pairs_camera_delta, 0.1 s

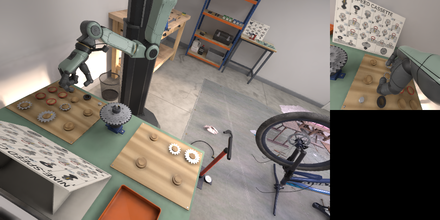R -391 -98 695, -7 82 57, -58 43 -69, 29, tips 22 24 129, 22 90 132, 8 53 89, -13 48 80. Base. Camera 637, 26 -68 -68

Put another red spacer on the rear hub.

position x=-42 y=-2 z=+24 rotation rx=+0.7 ry=+0.0 rz=+1.0 grip=-2 thumb thumb_x=+1 thumb_y=+4 thumb_z=-2 index index_x=+1 index_y=-4 index_z=+0 middle middle_x=+0 middle_y=+0 middle_z=+0 ring ring_x=+0 ring_y=+0 ring_z=-1 | base forward=+0 left=+0 turn_left=+0.0
